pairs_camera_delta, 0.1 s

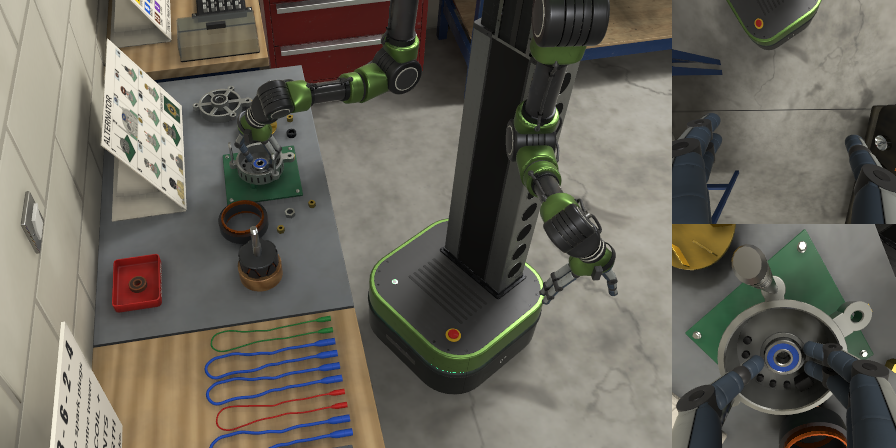R -201 -170 1967, 4 65 76, 93 26 -27, 41, tips 0 -30 145, 12 29 146, -12 29 147. L 529 149 1617, 3 65 76, 100 -6 2, 126, tips 0 75 145, 12 -74 147, -12 -74 147. Base. Camera 1439, -3 -65 -76

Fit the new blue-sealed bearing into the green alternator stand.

R: position x=+0 y=+0 z=+0 grip=+6 thumb thumb_x=+0 thumb_y=-3 thumb_z=+0 index index_x=+0 index_y=+2 index_z=+0 middle middle_x=+0 middle_y=+2 middle_z=+0 | L: position x=+0 y=+0 z=+0 | base forward=+0 left=+0 turn_left=+0.0
